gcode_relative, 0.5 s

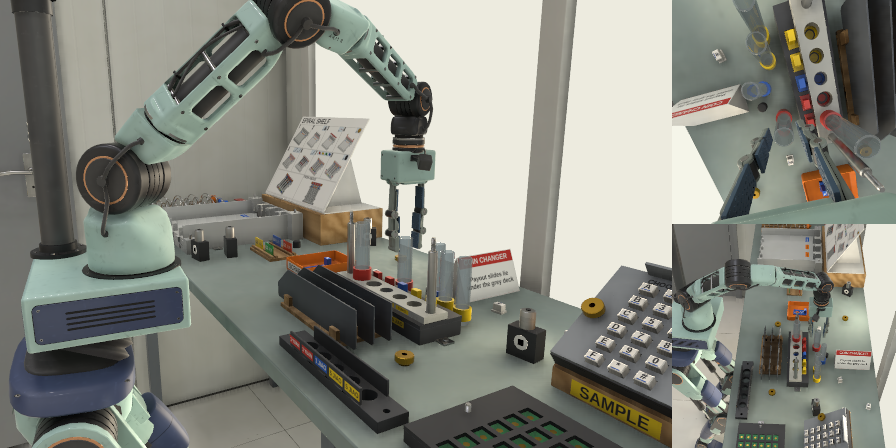R 557 10 121, 0 0 -100, -100 -8 0, 44. Base. Camera -27 -887 383, 42 88 -21, 90 -43 0

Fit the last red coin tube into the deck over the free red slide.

G91 G1 X0.1 Y0.1 Z3.7 A0.0 B0.0 C0.0 S25.2
